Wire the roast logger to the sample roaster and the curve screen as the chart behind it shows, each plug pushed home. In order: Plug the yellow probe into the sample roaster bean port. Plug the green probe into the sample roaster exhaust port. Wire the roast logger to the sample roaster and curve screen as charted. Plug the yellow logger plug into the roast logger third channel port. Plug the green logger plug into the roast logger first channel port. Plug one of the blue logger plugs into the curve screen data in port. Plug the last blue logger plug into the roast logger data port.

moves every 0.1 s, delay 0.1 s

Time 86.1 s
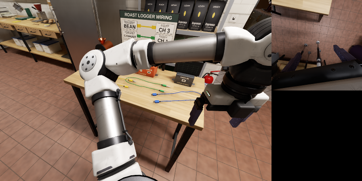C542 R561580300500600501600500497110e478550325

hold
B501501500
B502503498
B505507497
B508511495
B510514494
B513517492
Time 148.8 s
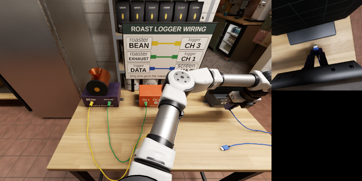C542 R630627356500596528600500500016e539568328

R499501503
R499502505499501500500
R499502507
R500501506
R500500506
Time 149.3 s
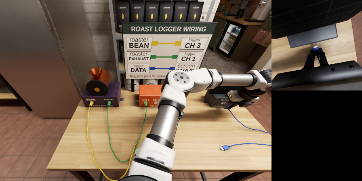C542 R629627358500596527600500500016e539568328

R501500505
R500500507
R500500509
R500500510
R500500511
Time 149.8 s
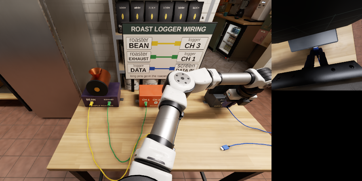C542 R629627361500597525600500499016e540569328

R500500511
hold
hold
R499500502
R499500499
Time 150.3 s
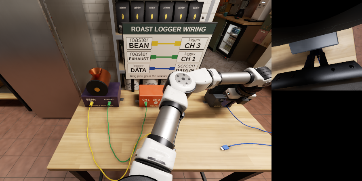C542 R629627362500597526600500499016e541569328

R499500498
hold
hold
R499500499500500501522
hold
hold
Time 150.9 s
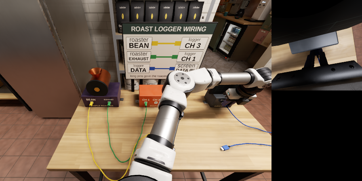C542 R629627362500596527600500499016e540569328

hold
hold
hold
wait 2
R499492500500499500500
R498485499500497500500
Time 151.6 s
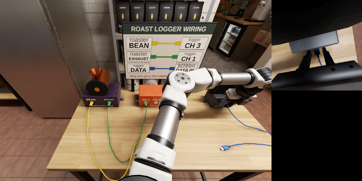C542 R629626361500596527600500500038e540568328

R495481493500490500500
R491484484500481500500
R488487476500474500500
R485489471500470500500
R483492467500468500500
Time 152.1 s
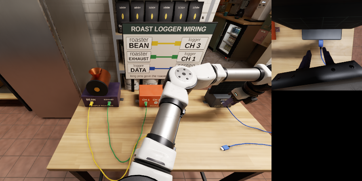C542 R624619353491596526594499533038e539563327

R482494466500467500500
R482497466499467500500
R483499466499467500500
R483501465499467500500
R483502464500467500500
